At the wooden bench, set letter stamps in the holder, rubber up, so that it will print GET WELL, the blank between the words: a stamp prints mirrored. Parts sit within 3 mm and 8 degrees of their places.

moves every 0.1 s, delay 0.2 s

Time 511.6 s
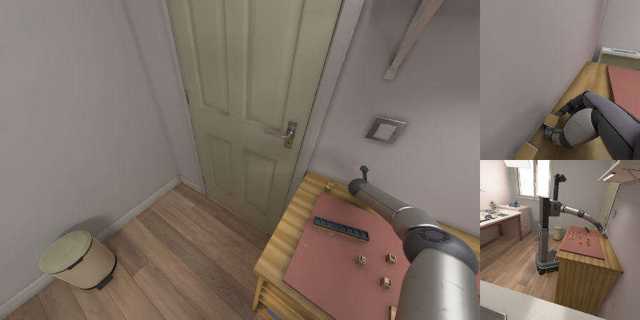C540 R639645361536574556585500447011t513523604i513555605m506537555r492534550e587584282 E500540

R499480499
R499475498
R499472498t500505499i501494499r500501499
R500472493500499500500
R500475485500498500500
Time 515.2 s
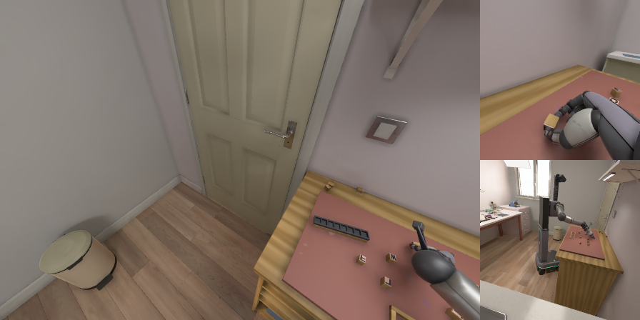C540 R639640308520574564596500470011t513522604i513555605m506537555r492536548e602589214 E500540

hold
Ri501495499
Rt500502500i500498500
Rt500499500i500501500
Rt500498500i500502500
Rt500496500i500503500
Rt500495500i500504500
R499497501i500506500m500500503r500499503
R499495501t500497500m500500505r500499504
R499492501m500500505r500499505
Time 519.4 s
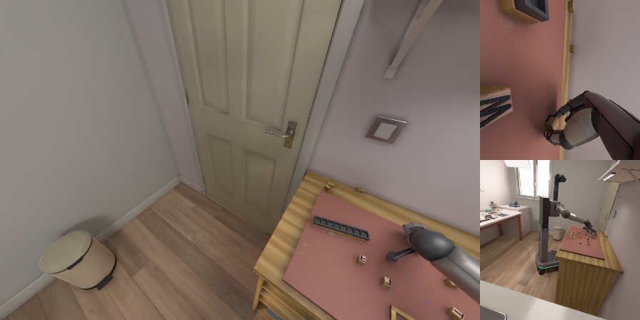C540 R638640310557581484527500596012t513522604i513555605m506537562r492534555e605580224 E500540

Rt500506499m500500497
Rt500506499i501493498r500500497
Rt500506499m500500497
Rr500500498
Rm500500497r500500498
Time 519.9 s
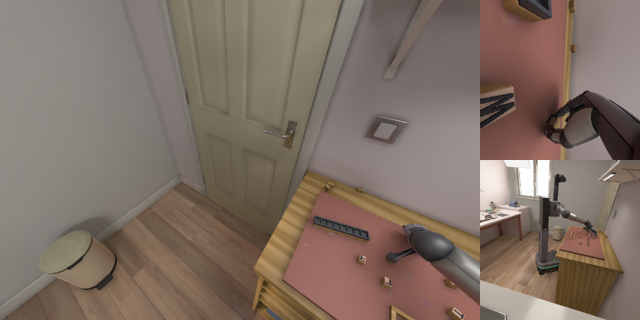C540 R639641310557581484526500596009t513523604i513552605m506537559r492534553e605580224 E500540

R499498500r500500498
R499495500
R499491500500500501500m500500498r500501498
R499487500501500502500
R500485500502501506500
R501485499503502512500
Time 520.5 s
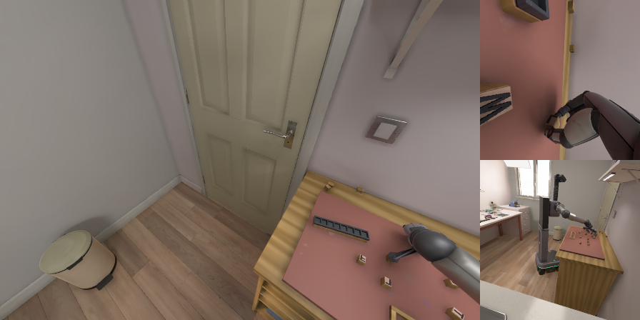C540 R638640310557581484526500596009t513523604i513552605m506537556r492534550e605580223 E500540

R502487500505503518500t501507499i500495499r500501499
R503491500507504524500
R504494499509505529500
R504497499511506532500t501504499i501495499
R504497499513506535500t501502499i501496499m500500501r500500501
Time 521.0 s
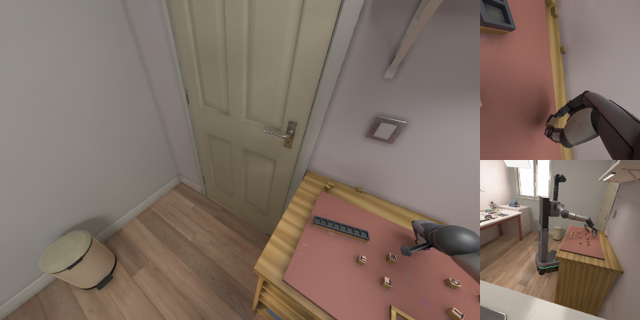C540 R639635310540591487529501596008t513524604i513553605m506537554r492535548e604580221 E500540

R504498499514506536500t500501499i500497499m500500502r500499502
R504498499514506536500i500498499m500500503r500499503
R504499499514506534500t500501500i500499500
R504499499514506532500t500504499i500497499m499500502r500500502
R503499499514505528500t501506499i501494499r499500500
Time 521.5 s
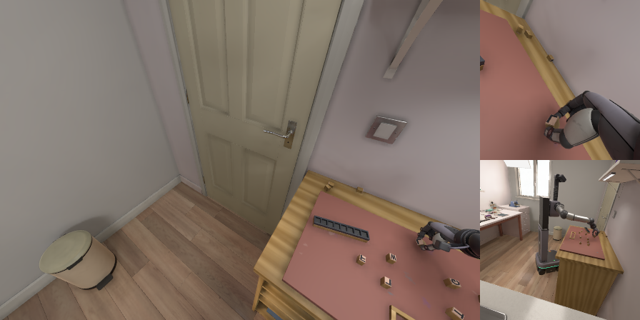C540 R639635310491600503537501593009t513523604i513553605m506537556r492535550e604582220 E500540

R502500499512504524500t500506499m500500499r500500499
R501500499509503518500t500506499m500500498r500501498
R501499500506502512500t500505499
R500499500t500504499i500496499r500500499
Rt500503499i500497499m500500501r500499501
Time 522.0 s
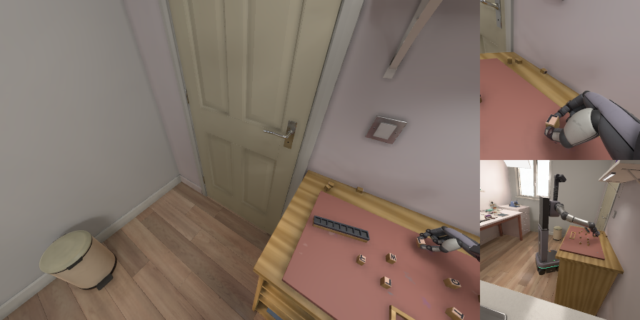C540 R640635310454586522543500590008t513524604i513552605m505537557r491535550e604586222 E500540

Rt500502499
Rt500502500i500498500m500500502r500499502
Rt500502500m500500502r500500502
Rm500500502
R499501500500500501500m500500502
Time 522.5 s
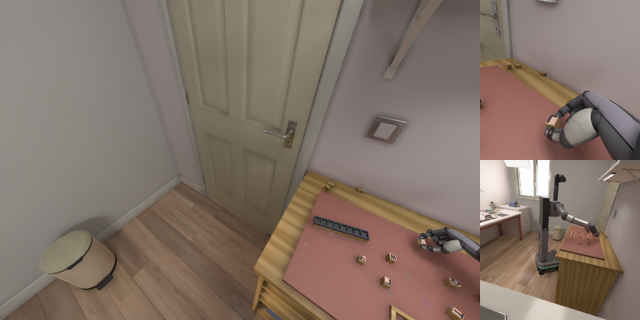C540 R640635310450583525544500590009t513523604i513553605m505537557r492534551e604586223 E500540

R499503500t500501500r500500501
R499504500i500498499
R499504500500500501500m500500501r500500501
R499505500i500499499
R499506500m500500501r500500501
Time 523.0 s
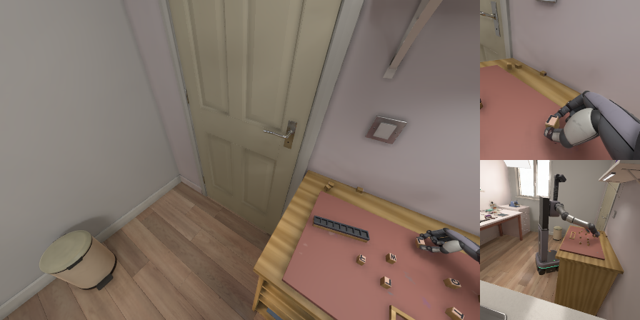C540 R640636310449583525544500590010t513522605i513553606m505537559r492534553e604586224 E500540

R500505500
R502503499
R503501498
R503501498
R502501498
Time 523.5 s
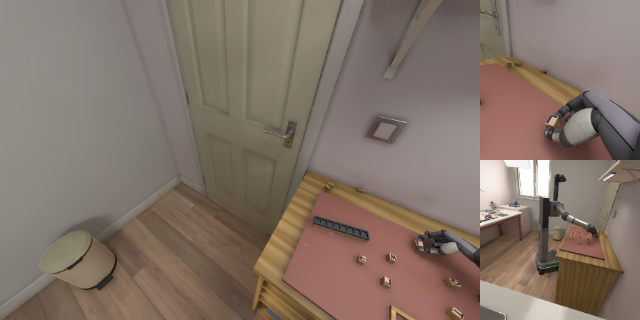C540 R640638310449582525544500590010t513522605i513553605m505537561r492534554e604586225 E500540

hold
hold
hold
R499500500
R499501500
R500502500
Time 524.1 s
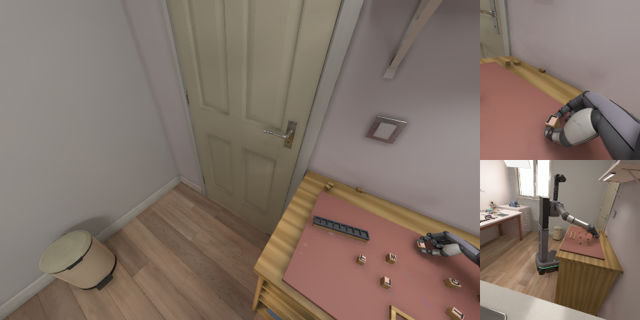C540 R642639309449582525544500590010t513522605i513553605m505537561r492534554e604586225 E500540

R501501499
R502501499
R502501498
hold
hold
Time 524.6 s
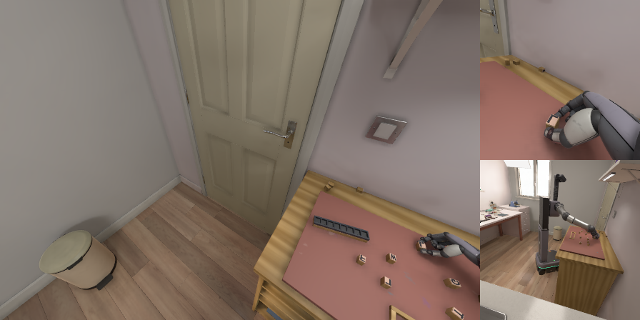C540 R642639309449582525544501590010t513523605i513553605m505537561r492534554e604586226 E500540

hold
R499499500
hold
hold
Rt500501500i500499500
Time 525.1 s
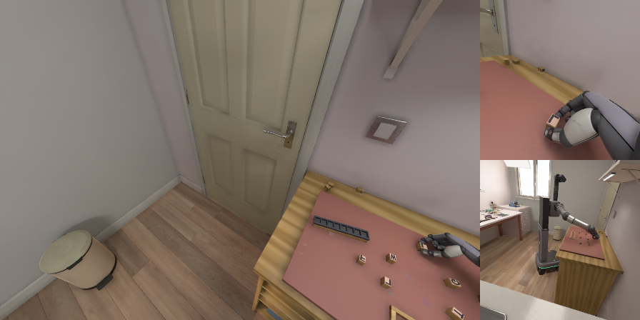C540 R643640308449582525544501590010t513523605i513553605m505537561r492534554e605587226 E500540

Rt500501500i500500501
Rt500498500i500502500
Rt500497500i500503500
Rt500495500i500504499
Rt500492500i500509500
R499496500i500509500m500500501r500500501
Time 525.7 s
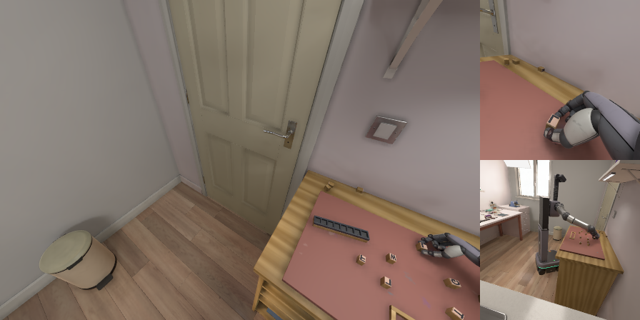C540 R643640308449582525544501590012t513521605i513554605m505537561r492534554e604587226 E500540

R499492500t500496500
R499487500m500500501
R499483501500501500500m500500501r500499501
R498481503499502499500
R497481507497504498500
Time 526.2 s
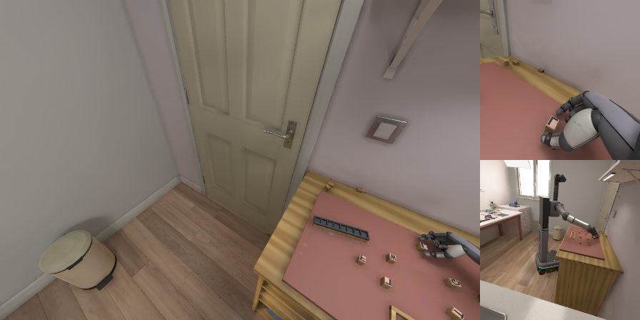C540 R643638308449582525544500590024t513514605i513564605m505537561r491534555e604586226 E500540

R494483514493508497500
R492487521489512496500
R490491529486517495500
R488495536483521495500
R487497542483525496500
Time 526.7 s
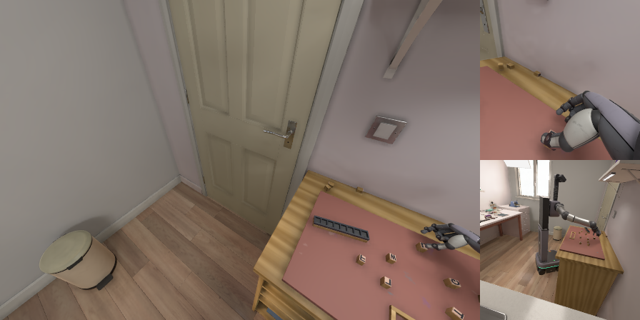C540 R642631312453585523551505586024t513514605i513565605m505537562r492533555e604584225 E500540

R487498545484528498500
R487499547488533499500
R486499548492536500500
R485499549499540500500
R485499548504542499500
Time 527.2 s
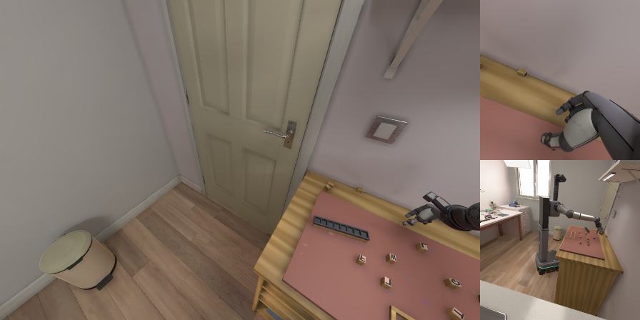C540 R637630329463591517578521559024t513514605i513565605m505537562r492533555e605579238 E500540

R484499547511544497500
R484500545515545493500
R483504542518545490500
R484508539518543487500
R485514536517539485500
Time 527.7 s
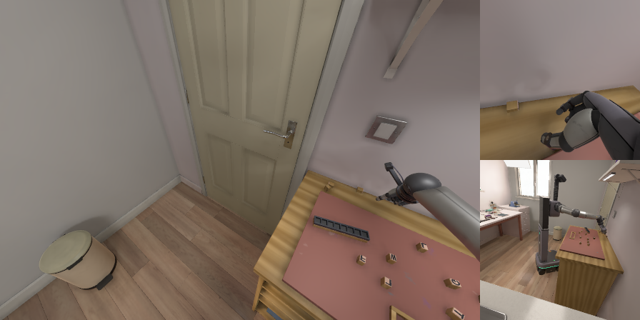C540 R632630350482590539598517505024t513514605i513565605m505537562r492533555e602578257 E500540

R486517531515535485500e465517555
R489517524511527487500
R492515517508520490500
R495509509505512494500
hold
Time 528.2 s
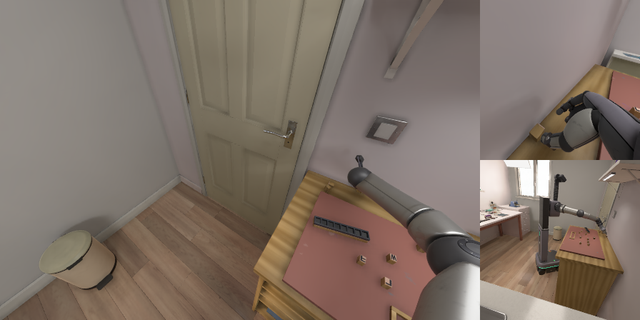C540 R628636365526578556589503455024t513514605i513565605m505537562r492533555e591582278 E500540

hold
hold
hold
hold
hold
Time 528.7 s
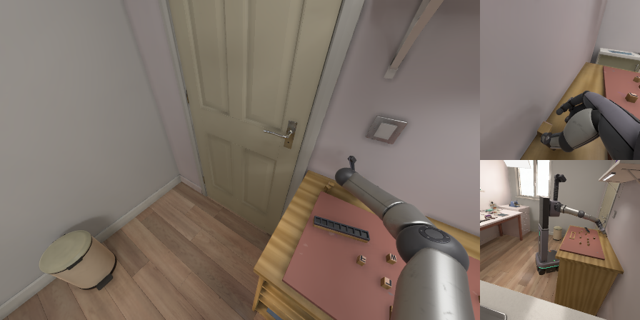C540 R628638367536574556584500446024t513514605i513565605m505537562r492533555e585585284 E500540

hold
R499498498
hold
hold
R499498499
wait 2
R501505502t500506500i500495500
R502510504
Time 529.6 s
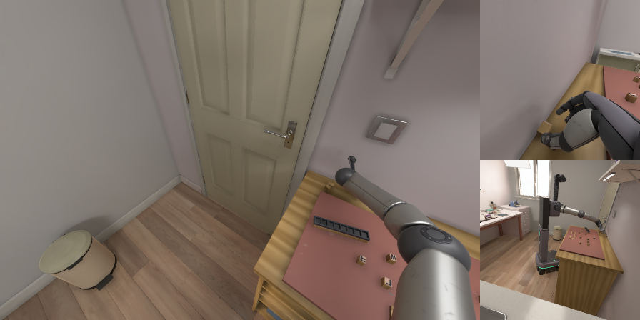C540 R627638367536574556584500446024t513514605i513565605m505537562r492533555e586585284 E500540

R503515506t500506500i500495500
R503515506t500505500i500495500
R503513505t500504499i500496499
R502509503t500503500i500497500
R501505502t500504499i500496499
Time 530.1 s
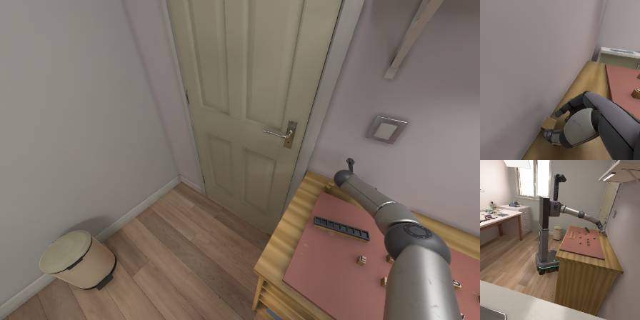C540 R629643369536574556584500446014t513521605i513558605m505537562r492533555e582587286 E500540

Rt500507499i501493499m500500497r500500498
Rt500507498
Rr500500497
Rm500500497
Rr500500498
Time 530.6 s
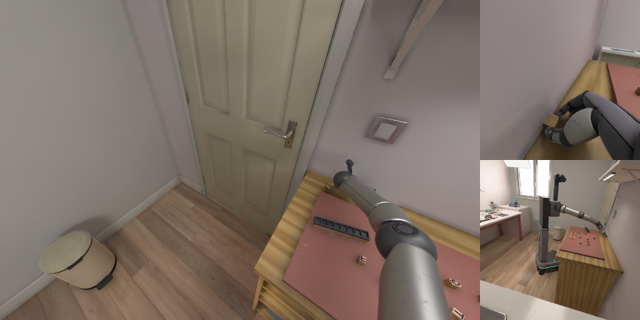C540 R630645370536574556584500446010t513523604i513556605m505537559r492533553e580590288 E500540

Rm500500497r500500498
hold
R499497499m500500498r500500498
R499493499
R500487500
R500480499i500493498m500501499r500501499
R499475499
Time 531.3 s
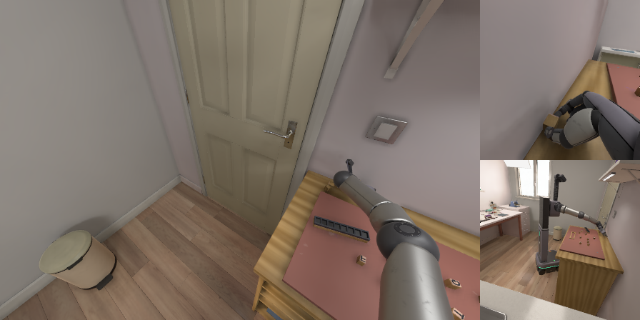C540 R629644370536574556584500446010t513523604i513556605m506537555r492534550e580589288 E500540

R499472498
R499472493
R497474485500498499500r500501499
R497479473500497499500e531488468
R496486463500495500500
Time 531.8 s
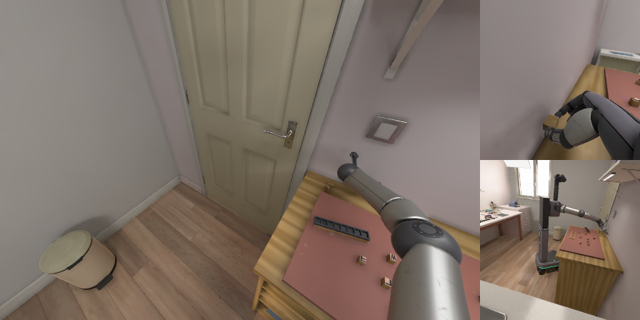C540 R629634369536574556584500446011t513523604i512556605m506538554r492535549e583584286 E500540

R495491454500494500500
R493495447500492500500
R492498443500492500500
R492499440500491500500
R492502440500491500500
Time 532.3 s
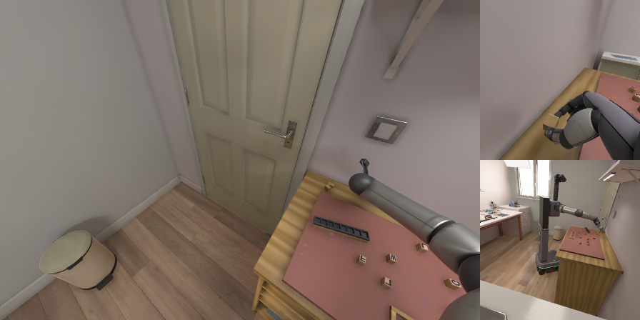C540 R628630352532574559588499453011t513523604i512555605m506538554r491535548e597579268 E500540

R492507441500492500500
R492513445500492501500
R493518451500493501500
R494520459500494500500
R496518469500496500500
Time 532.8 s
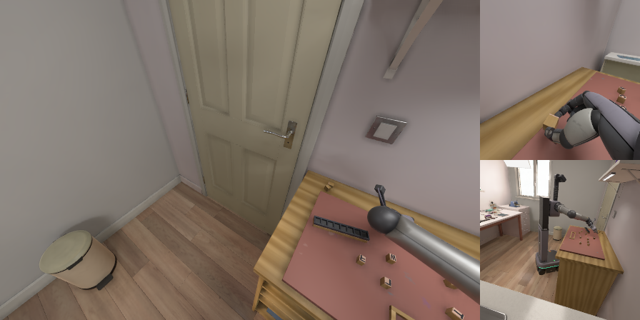C540 R625632328524574563593500464011t513523604i512555605m506538554r491535548e605580241 E500540

R497513480499497500500
R498507490
hold
R499500499
hold
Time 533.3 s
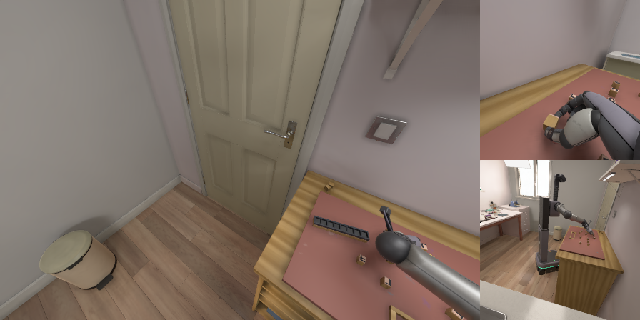C540 R623639318521574563595500469011t513523604i512555605m506538554r492535548e605582228 E500540

hold
hold
hold
R499500501
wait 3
R499502500
R499504500
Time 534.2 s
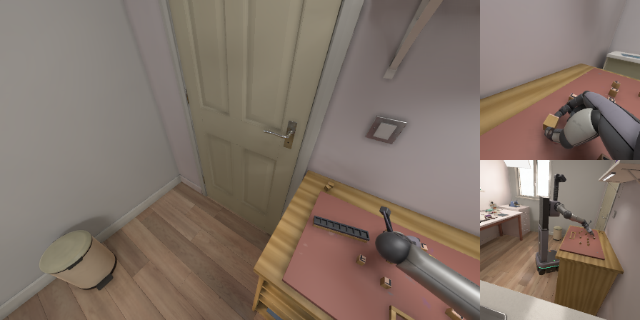C540 R623639318521575563595500469011t513523604i512555605m506538554r491535548e605582228 E500540

R499505501
R499504501
hold
hold
hold
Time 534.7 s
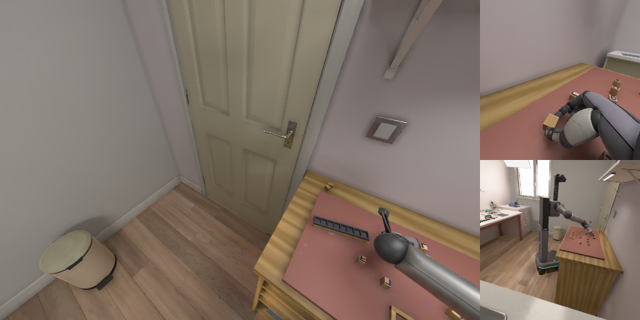C540 R623641318521575563595500469011t513523604i513555605m506538554r491535548e605582229 E500540

hold
hold
R500501500
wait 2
Rt500505499i501495499
Rt500502500i500498500
R499501500501500500500t500499500i500501500
Rt500498500i500502500
Rt500497500i500504500
R499499500t500496500i500504500
R499497500t500495500i500505500m500499503r500499503
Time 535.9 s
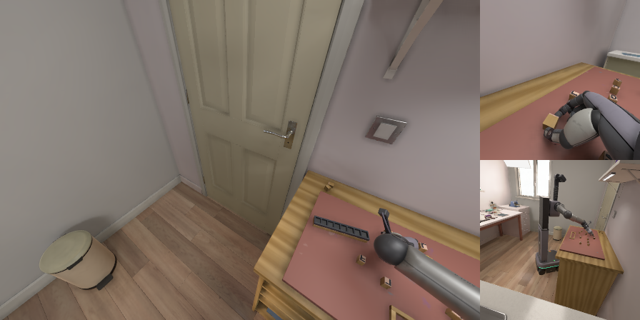C540 R623641318521574564595500469013t513521604i513557605m506538554r492535548e605582229 E500540

R499494500i500504500m500499506r500499505
R499492500499500500500m500499506r500499505
R499490500m500500505r500499504
R500489500498497501500i500501500
R500488501497494502500r500500502
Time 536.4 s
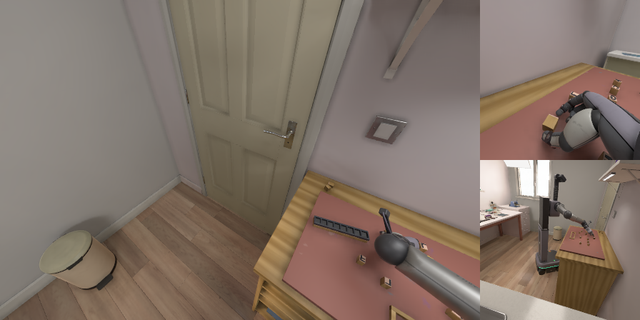C540 R623640318521574564595500469021t513516604i513563605m506536559r492534552e605582229 E500540

R502489501495488505500t499499500e499495485
R503491501492482507500e498495482
R504494501488475509500e497496482
R504496502485470510500
R505497503483466509500
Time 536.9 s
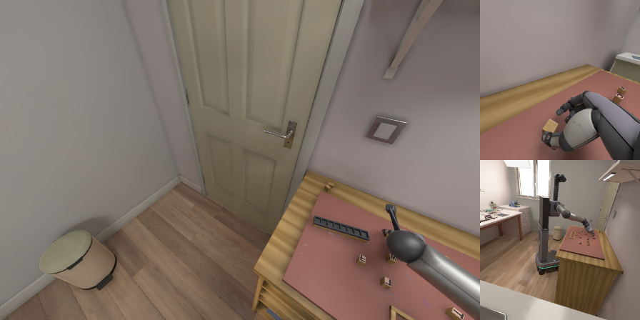C540 R624636318509579561598503481022t513515604i513563605m506537562r492534555e605581224 E500540

R504497504483463508500
R504497504484462506500
R503497505486461504500
R503498505490461501500
R502498504494462500500
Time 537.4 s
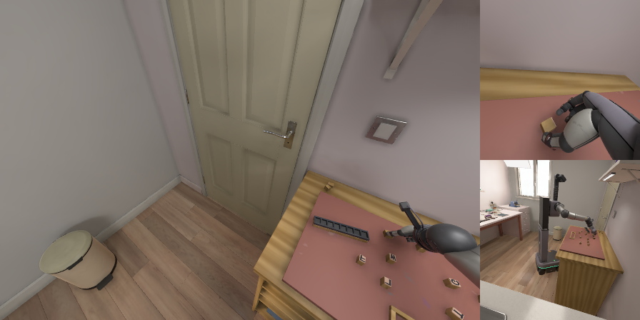C540 R625636318474590536595517525023t512515604i513563605m506537562r492534555e604580222 E500540

R502499502500465499500
R502499502505467499500
R502500501509470500500
R502500500512473502500
R502500500515476504500
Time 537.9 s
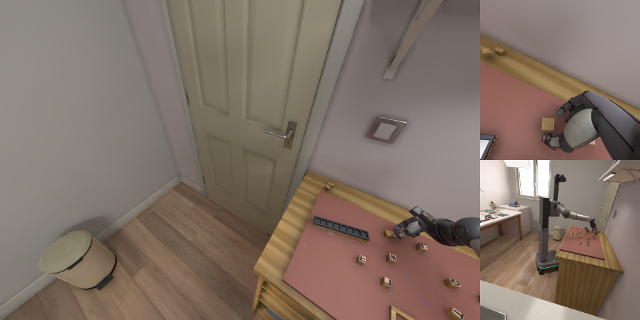C540 R626635319461591512570521569023t512515604i513563605m506537562r492534555e605580225 E500540

R502501500516479506500
R502501500515482507500
R502501500513485507500
R501500500510488506500
R501500501508492504500
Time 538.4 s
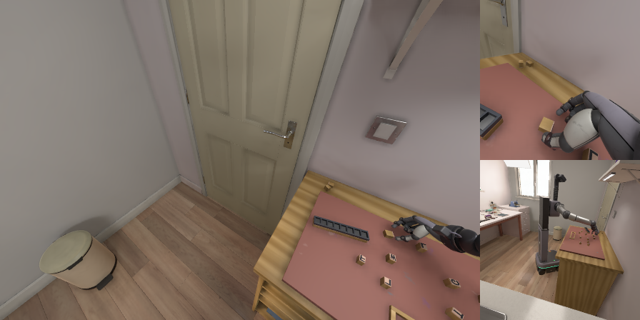C540 R627636319451586515541508591023t512515604i513563605m506537562r492534555e605582227 E500540

R500499500505495502500
hold
R499499500
hold
hold
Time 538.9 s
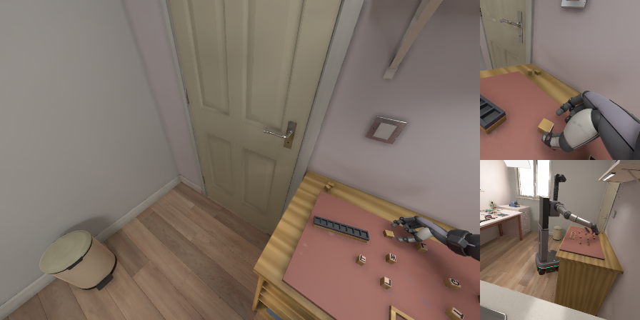C540 R627636319444581517530500596023t512515604i513563605m506537562r492534555e605583229 E500540

hold
hold
hold
R498498500
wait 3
R498504500500500501500t500504500i500496500
R497509500500501502500t500505500i500491500
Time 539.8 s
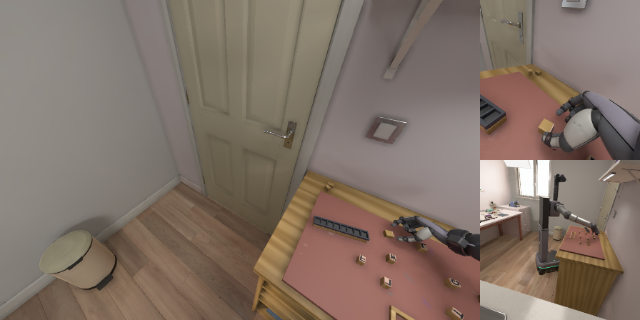C540 R627636319444581517529500596023t512515604i513563605m506537562r492534555e605583230 E500540

R495512501i500496500
R495512501501501502500t500504500i500496500
R495510501501501502500t500504500i500497500
R497507501
R498503501500500501500t500499500i500499500
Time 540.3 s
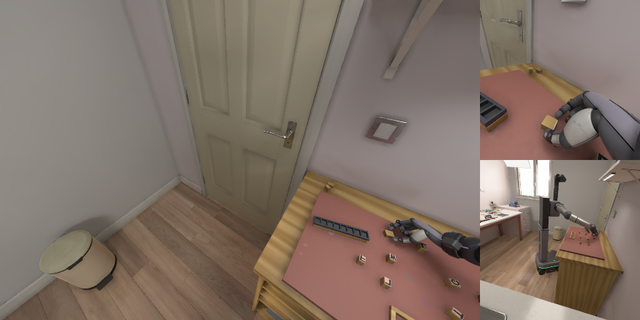C540 R626640319442580518530500595014t512520604i513557605m506537562r492534555e605584230 E500540

Rt501504499i501495499m500500499r500500499
Rt500502500i500499500m500500501r500499500
Rt500503499i500497499m499500500r500499500
Rt500506499i500494499m500500498r500500498
hold
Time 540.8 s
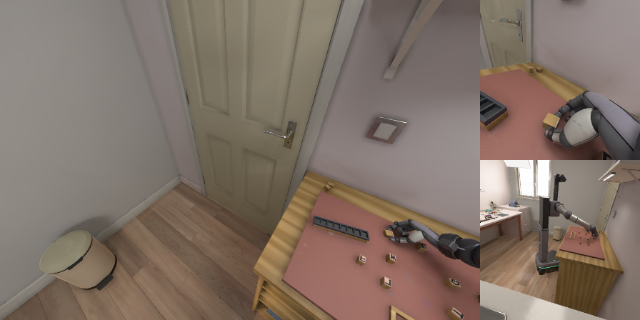C540 R625641320441579519530500595010t513523604i513554605m506537562r492534555e605584231 E500540

Rm500500497
Rt501506499i501493498m500500497r500500498
R498497500r500500498
R499492500i501495499m500500497r500500498
R499485500t500505499r500500498
R499479500i501496499r500501498
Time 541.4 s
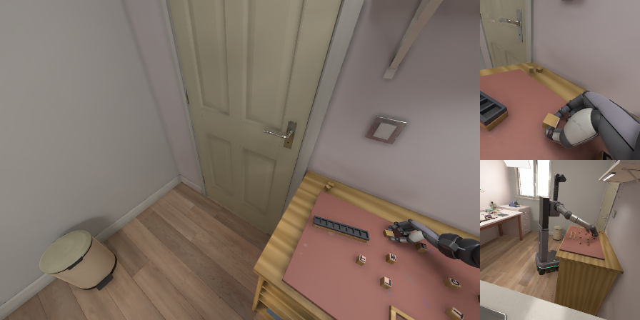C540 R625641320441579519530500595008t513524604i513552605m505537558r492534552e605584231 E500540

R498474499500498498500t500503499i500497499r500501499
R498473497499495496500m500500501r500501501
R499475494498491491500t500502500i500498500m500500502r500500502
R499480492497486486500i500497499
R499487489497481481500t500504500i501495499
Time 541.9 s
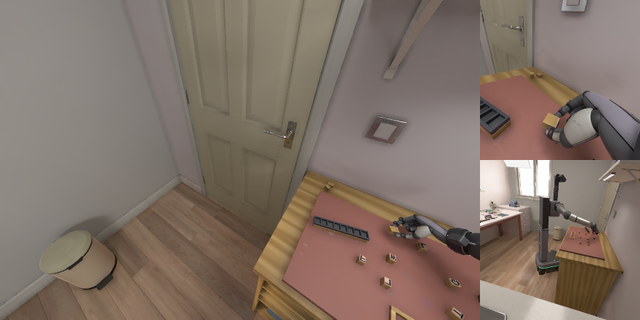C540 R625633319443580517529500596009t513524604i513553605m505537556r492535550e605583229 E500540

R499492487497477477500
R499496484499474474500t500504499i500497499
R498497482501471471500t500503499m500500501
R498498480504469469500i500498499r500500501
R498498479506468469500i500498500m500500502
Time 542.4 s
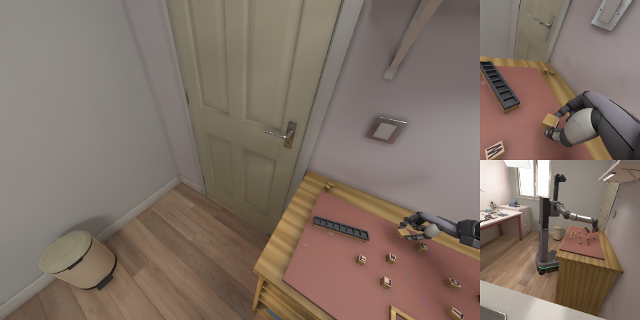C540 R626628314464593501501499600009t512523605i513553605m505537558r492535552e605583227 E500540

R498499478509468469500t500502500
R499499478512468471500t500503499i500497499
R499501478514469473500
R499505479516471475500t500502499i500497499
R499511480516474479500t500502500i500498500r500499501
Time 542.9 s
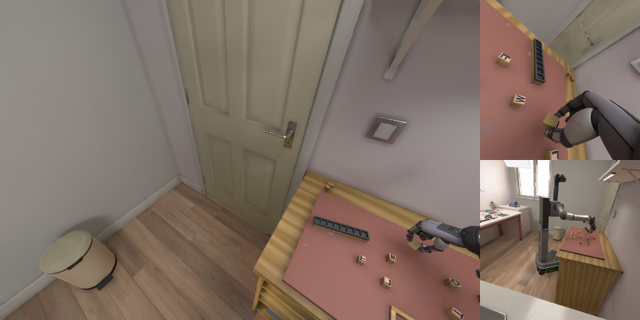C540 R627628305508600505456499590009t512523605i513553606m506537560r492535552e603585217 E500540

R500514482516476482500t501506499i501494499
R500516485513480486500t501508498i501492498m500500498r500500498
R500514489511485490500t501506499i501494499m500500497
R500510494507490494500t500505499i500496499
R499506497t500503499
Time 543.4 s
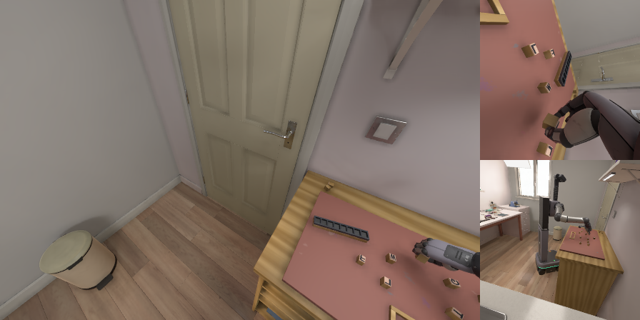C540 R628632298530589534426500567008t513524604i513553605m506537560r492534553e598592205 E500540

Ri501497499m500500501
Rt500502499r500500501
Rt500502500i500498500m500500502r500500502
hold
Rm500500502r500500502
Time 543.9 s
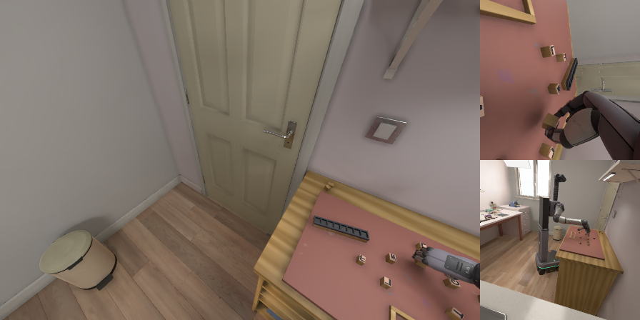C540 R628635297532585542420500561009t512523604i513553605m506537558r492534551e596595203 E500540

R499502500501500499500i500498499
R499505500
R499508500501500499500
R499508501501500499500
R499508501m500500501r500500501
